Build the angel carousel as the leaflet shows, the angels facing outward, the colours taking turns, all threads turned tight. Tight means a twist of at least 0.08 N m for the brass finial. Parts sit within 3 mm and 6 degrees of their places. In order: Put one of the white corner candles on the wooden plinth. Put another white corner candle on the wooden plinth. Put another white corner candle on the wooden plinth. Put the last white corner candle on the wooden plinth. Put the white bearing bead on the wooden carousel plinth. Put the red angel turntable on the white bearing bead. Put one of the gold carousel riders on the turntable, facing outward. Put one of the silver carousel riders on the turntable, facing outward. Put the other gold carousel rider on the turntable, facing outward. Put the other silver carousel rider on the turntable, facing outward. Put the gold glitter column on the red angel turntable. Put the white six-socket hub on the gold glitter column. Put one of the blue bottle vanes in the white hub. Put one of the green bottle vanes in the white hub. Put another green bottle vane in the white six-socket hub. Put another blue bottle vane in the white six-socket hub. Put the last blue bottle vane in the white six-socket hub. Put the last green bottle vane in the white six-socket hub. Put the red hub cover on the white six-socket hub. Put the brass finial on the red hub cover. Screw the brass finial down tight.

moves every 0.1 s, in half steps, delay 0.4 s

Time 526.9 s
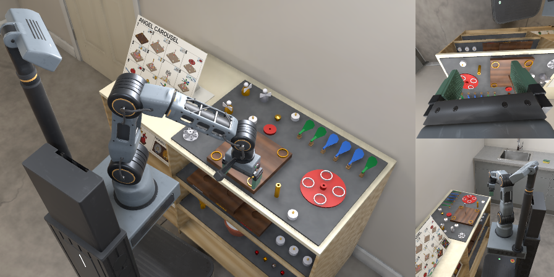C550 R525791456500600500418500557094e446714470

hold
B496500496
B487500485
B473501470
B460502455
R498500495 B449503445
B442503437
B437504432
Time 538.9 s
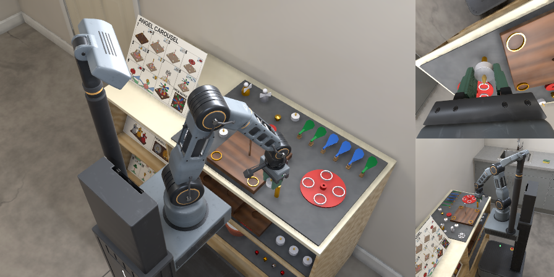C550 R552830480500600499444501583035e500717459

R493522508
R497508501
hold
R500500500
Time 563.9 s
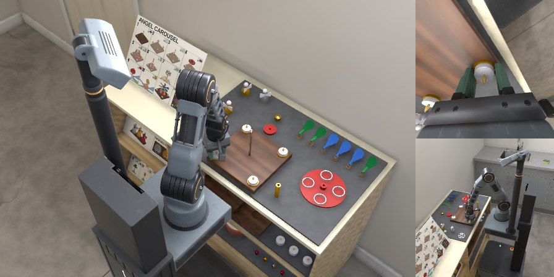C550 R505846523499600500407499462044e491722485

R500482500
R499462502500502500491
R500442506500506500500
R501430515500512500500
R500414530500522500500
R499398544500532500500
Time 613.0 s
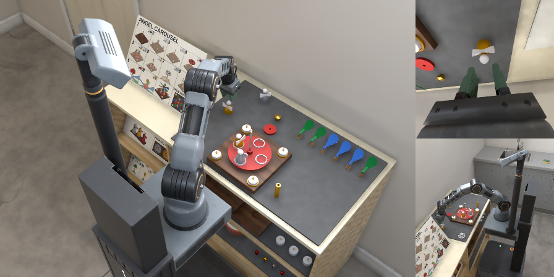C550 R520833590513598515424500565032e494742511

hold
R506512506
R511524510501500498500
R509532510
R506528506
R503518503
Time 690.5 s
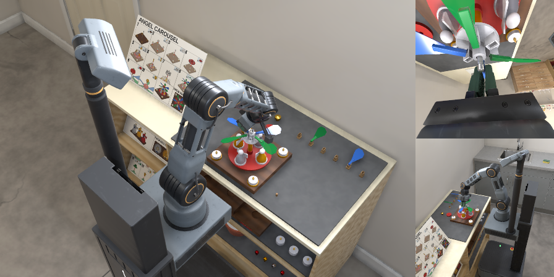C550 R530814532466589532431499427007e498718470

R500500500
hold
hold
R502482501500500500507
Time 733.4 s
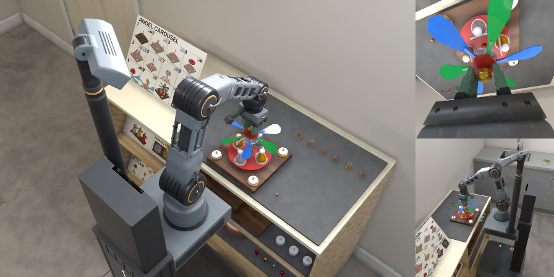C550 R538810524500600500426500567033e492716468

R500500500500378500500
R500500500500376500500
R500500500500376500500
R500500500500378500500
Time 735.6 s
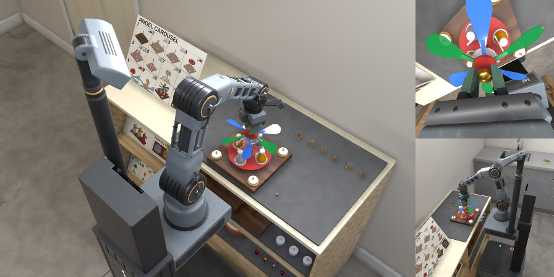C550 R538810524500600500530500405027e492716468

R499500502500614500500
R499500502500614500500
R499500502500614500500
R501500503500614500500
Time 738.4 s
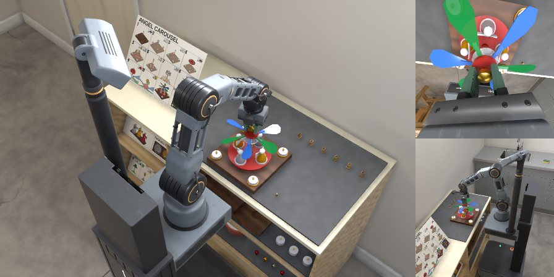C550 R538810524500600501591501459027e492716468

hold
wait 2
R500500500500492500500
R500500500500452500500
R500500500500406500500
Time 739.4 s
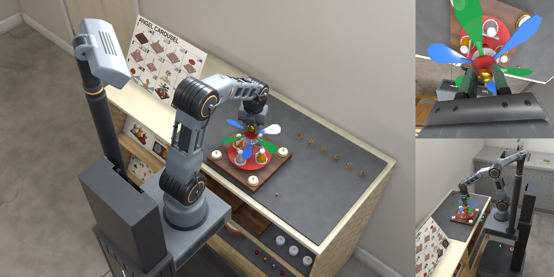C550 R538810524500600500598501480033e492716468

R500500500500376500500
R500500500500376500500
R500498500499378502500
R500498500499378502500
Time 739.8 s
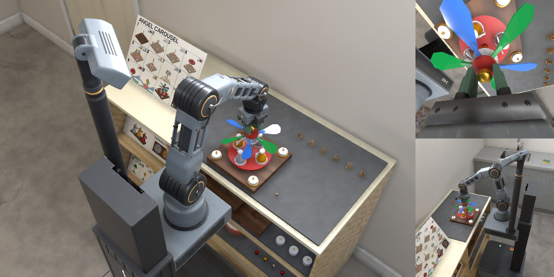C550 R538810524500600500578500563033e492716468

R503500499500378500500
R501500498500378500500
R500500500500376500500
R500500500500376500500
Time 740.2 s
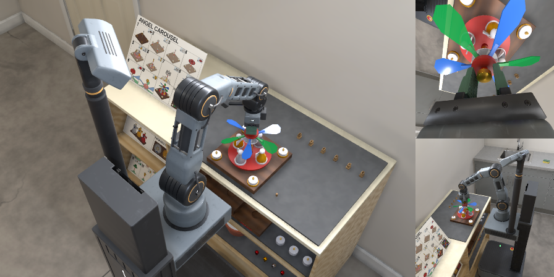C550 R537810524500600500501500600033e492716468

R500500500500378500500
R500500500499378502500
R500500500499378502500
R500500500500376500500
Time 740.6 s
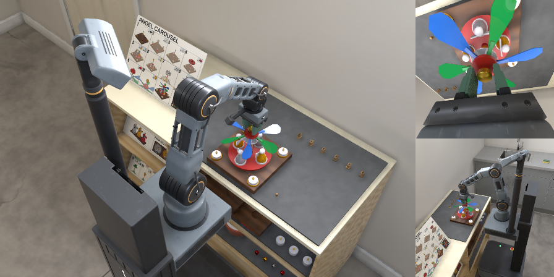C550 R538810524500600500423500564033e492716468

R500500500500376500500
R500500500500378500500
R502500501500378500500
R500500500500378500500
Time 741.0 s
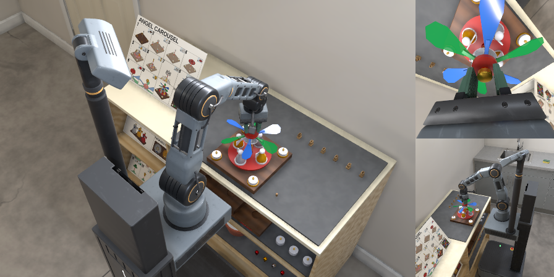C550 R538810524500600500402500481033e492716468

R500500500500376500500
R500500500500376500500
R500500500500378500500
R500500500499386502491
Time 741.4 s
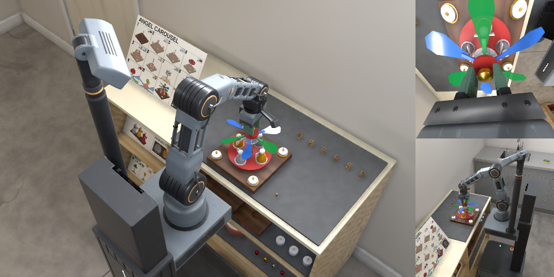C550 R538810524500600500452500412033e492716468

R500500500499426502500
hold
R500500500500496500500
hold
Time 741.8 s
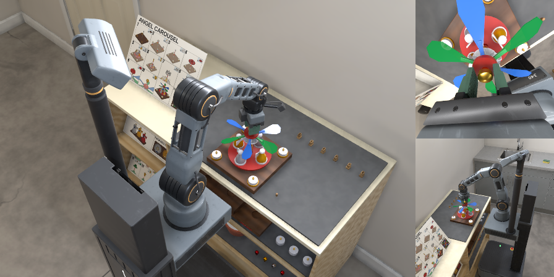C550 R538810524500600500537500407033e492716468

hold
hold
hold
R500500500501546498500
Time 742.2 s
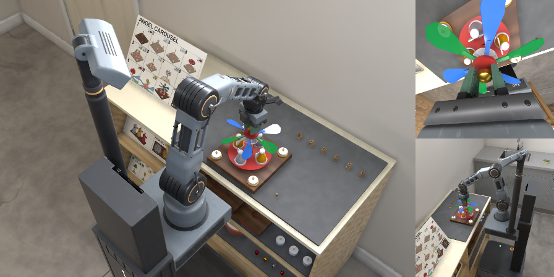C550 R538810524500600500557500418027e492716468

R500500500501590498500
R500500500500612500500
R499500502500614500500
R499500502500614500500
R499500502500614500500
R499500502500614500500
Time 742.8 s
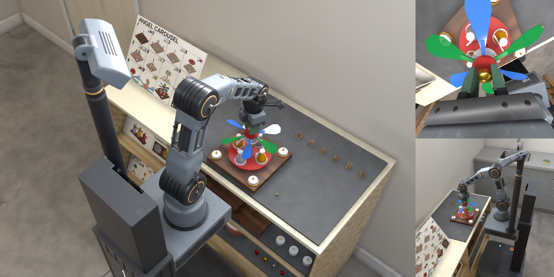C550 R538810524501600500529500404027e492716468

R499500502501614498500
R499500502501614498500
R499500502500614500500
R501500503500614500500
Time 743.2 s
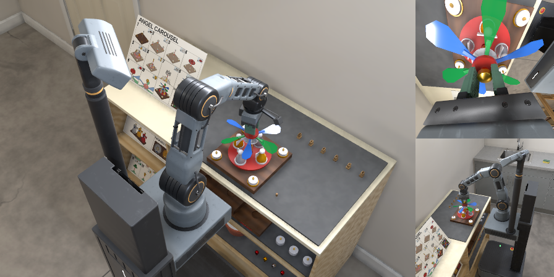C550 R538810524500600500450500413027e492716468

R501500503501614498500
R501500503501614498500
R501500503501614498500
R501500503501614498500
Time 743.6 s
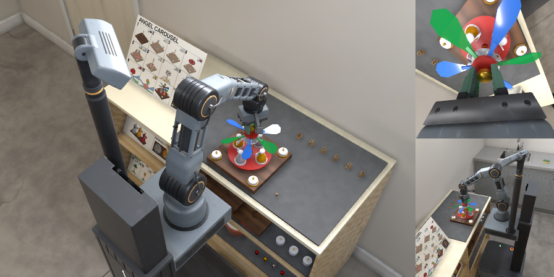C550 R538810523500600499403500478027e492716468

R501500503501614498500
R501500503501614498500
R501500503501614498500
R501500503500614500500
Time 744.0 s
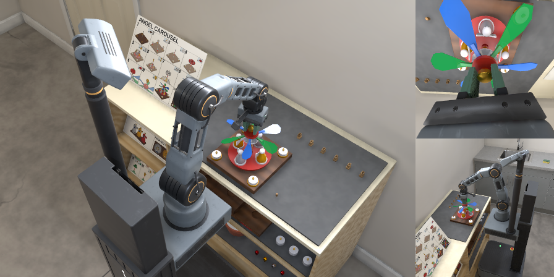C550 R537810523500600499417500556027e492716468

R502500501500614500500
R502500501501614498500
R502500501501614498500
R502500501500614500500
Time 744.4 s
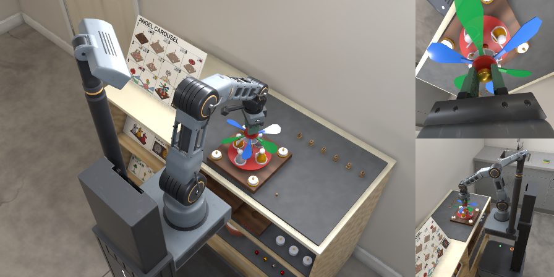C550 R537810524500600500485500599027e492716468

R502500501500614500500
R502500501500614500500
R502500501500614500500
R500500500498614499500
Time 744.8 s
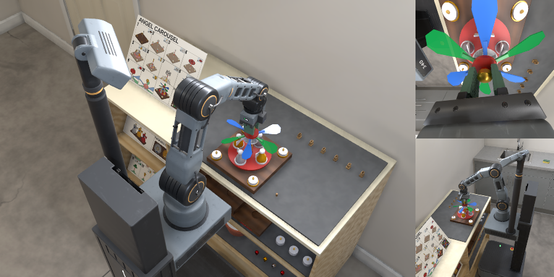C550 R537810524500600500562500579027e492716468

R500500500498606499500
R500500500501568498500
R500500500501528498500
hold
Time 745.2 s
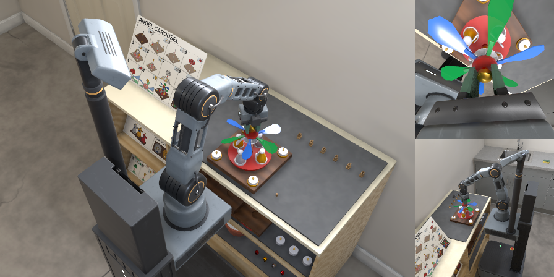C550 R538810524499600501600501508027e492716468

hold
R500500500500498500510
R500500500500500500506
hold
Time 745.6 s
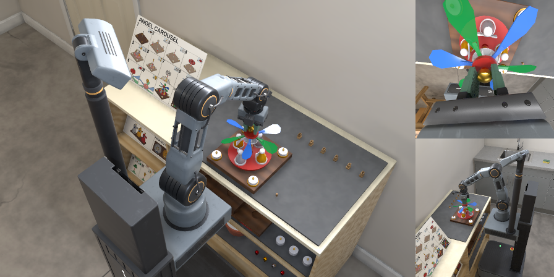C550 R538810524500600501591500458027e492716468

hold
hold
hold
R500500500500490500500
R500500500500450500500
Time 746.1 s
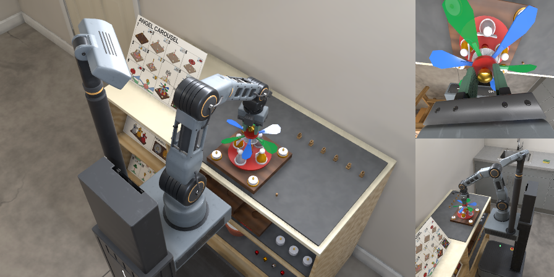C550 R538810524500600501591500458036e492716468

R500500500500406500500
R500500500500382500500
R500500500500378500500
R500500500500378500500
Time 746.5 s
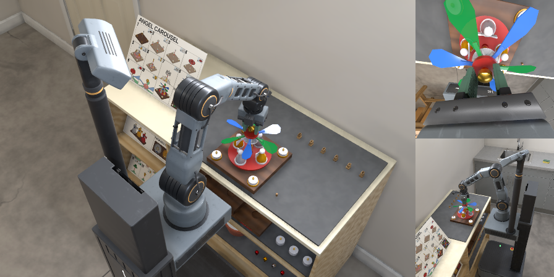C550 R538810524500600501593500464033e492716468

R500500500499376502500
R500500500499376502500
R500500500500378500500
R501500498500378500500
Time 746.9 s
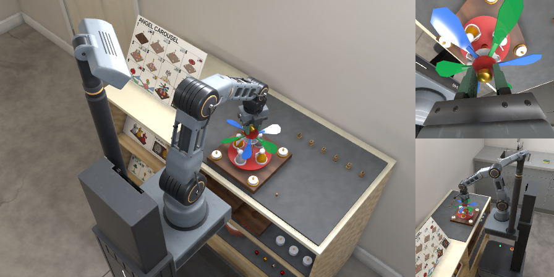C550 R538811524500600500590500544033e492716468

R500500500500376500500
R502500501500376500500
R500500500500378500500
R500500500500378500500
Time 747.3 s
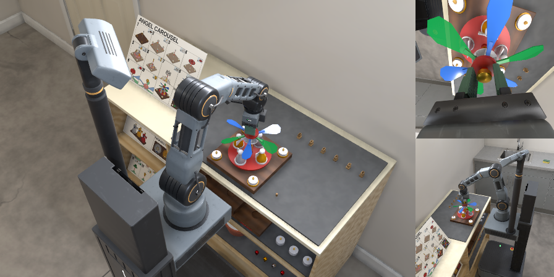C550 R538811524500600500523500597033e492716468

R500500500499376502500
R500500500499376502500
R500500500500378500500
R500500500500378500500
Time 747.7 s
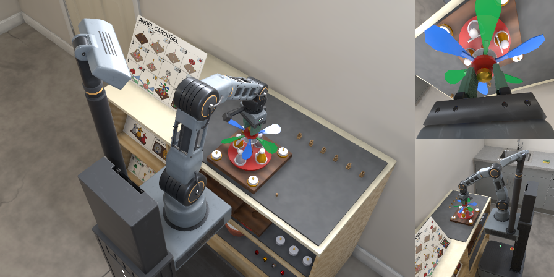C550 R538811524500600500439500579033e492716468

R500500500500376500500
R500500500500376500500
R501498498500378500500
R501498498500378500500
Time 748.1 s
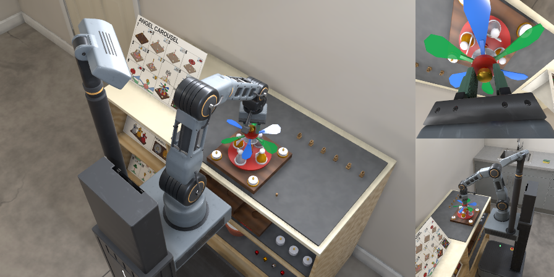C550 R538811524500600500400500503033e492716468

R500500500500376500500
R500502500499376502500
R500500500499378502500
R500500500500378500500
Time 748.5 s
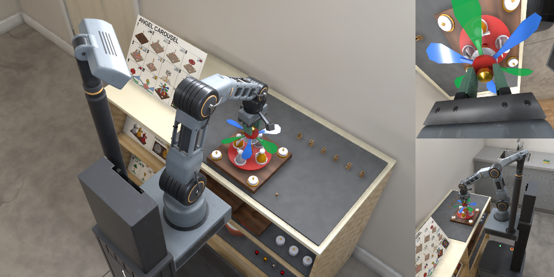C550 R538810524501600500435500424033e492716468

R500500500500384500491
R500500500500426500500
R502500501500472500500
hold
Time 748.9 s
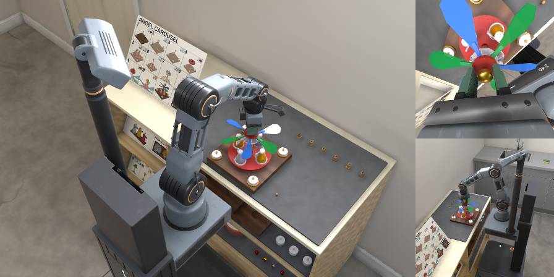C550 R538811524500600500517500402033e492716468

hold
hold
hold
R500500500500500500497
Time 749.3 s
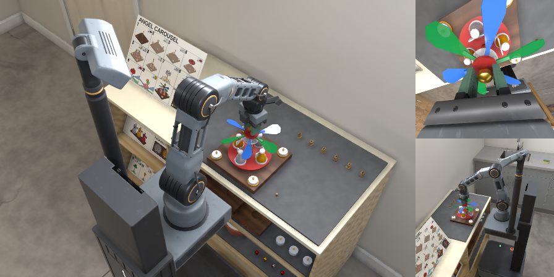C550 R538811524500600500558500419028e492716468

R500500500500500500497
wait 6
R500500500500546500500
R500500500500590500500
R500500500500612500500
R499500502500614500497
R499500502501614498500
R499500502501614498500
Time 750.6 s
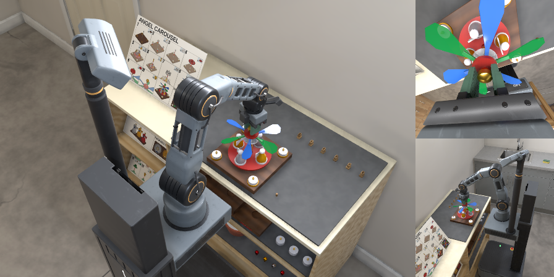C550 R538811524500600500548500412027e492716468

R499500502500614500500
R499500502500614500500
R499500502501614498500
R499500502501614498500
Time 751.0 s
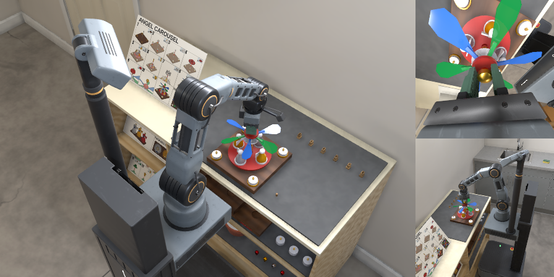C550 R538811524500600500470500405027e492716468

R501500503501614498500
R501500503501614498500
R501500503501614498500
R501500503501614498500
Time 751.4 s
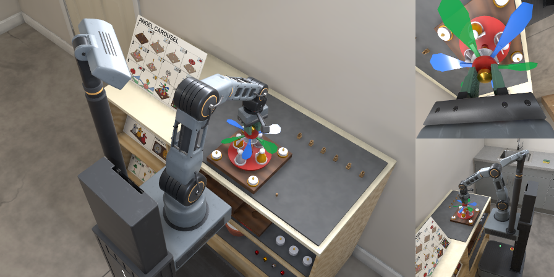C550 R538811523500600499410500457027e492716468

R501500503501614498500
R501500503501614498500
R501500503501614498500
R501500503501614498500
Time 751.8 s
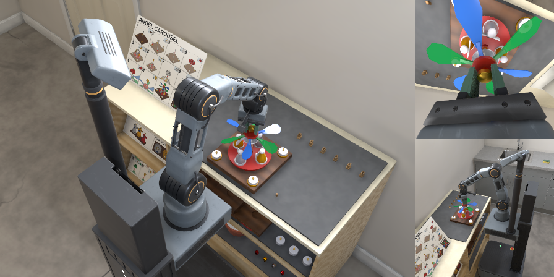C550 R537811523500600499407500537027e492716468

R501500503501616498500
R502500501501616498500
R502500501500614500500
R502500501500614500500
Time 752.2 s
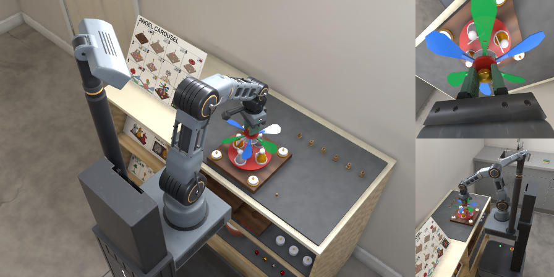C550 R537811524499600499464500593027e492716468

R502500501501614498500
R502500501499614497500
R502500501498614499500
R502500501500614500500
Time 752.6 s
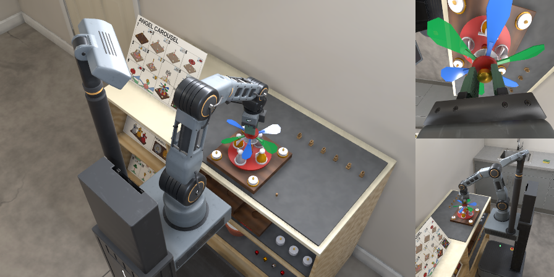C550 R537811524499600500544500590027e492716468

R500500500501614498500
R500500500501606498500
R500500500500568500500
R500500500500528500500
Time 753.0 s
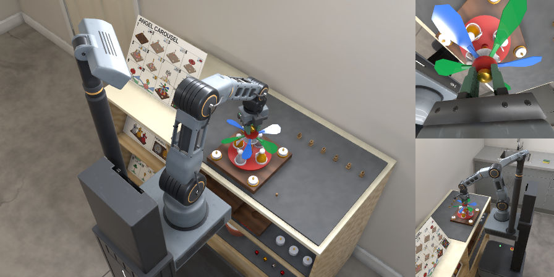C550 R538811524500600500596500529027e492716468

hold
hold
R500500500500498500506
hold
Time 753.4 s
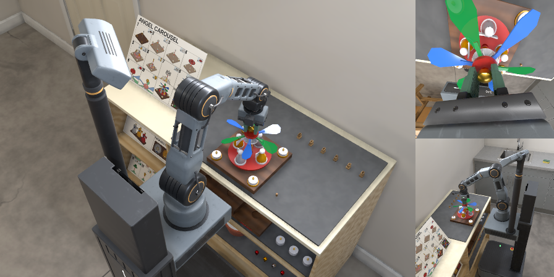C550 R538811524500600500592500461027e492716468

hold
hold
R500500500500492500500
R500500500500452500500
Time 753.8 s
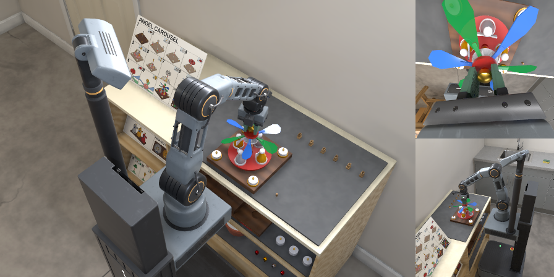C550 R538811524500600500591500459027e492716468

R500500500500406500500
R500500500500382500500
R500500500500378500500
R500500500499376502500
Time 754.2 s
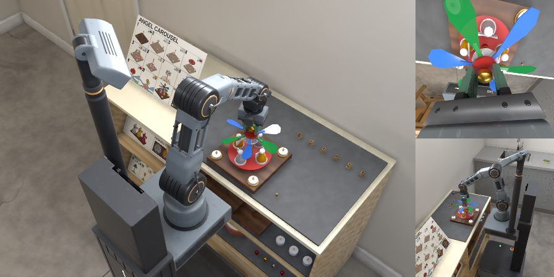C550 R538811524500600500593500464033e492716468

R500500500499376502500
R500500500500378500500
R501500498500378500500
R501500498500376500500
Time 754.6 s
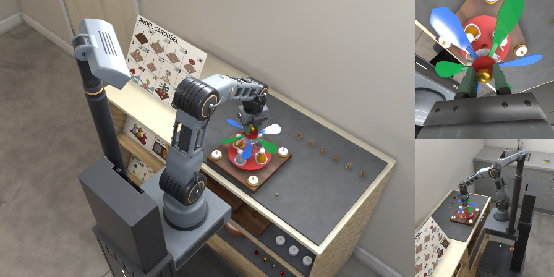C550 R538811524500600500589500545033e492716468

R500500500499376502500
R500500500499378502500
R500500500500378500500
R500500500500376500500
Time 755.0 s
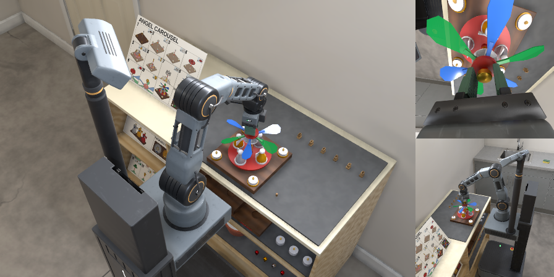C550 R538811524500600500522500598033e492716468

R500500500500376500500
R500500500499378502500
R500500500499378502500
R500500500500376500500
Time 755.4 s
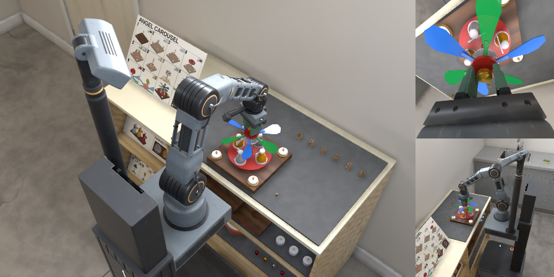C550 R538811524500600500438500579033e492716468

R502500501500376500500
R500498500500378500500
R500500500500378500500
R500500500500376500500
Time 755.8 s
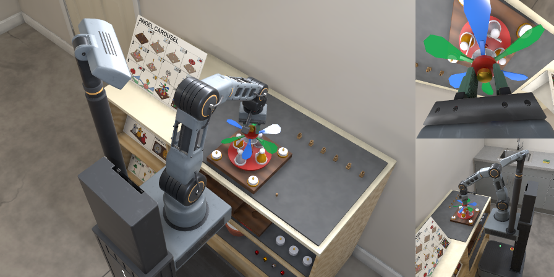C550 R538811524500600500400500502033e492716468

R500500500500376500500
R500500500499378502500
R500500500499378502500
R500500500500376500500
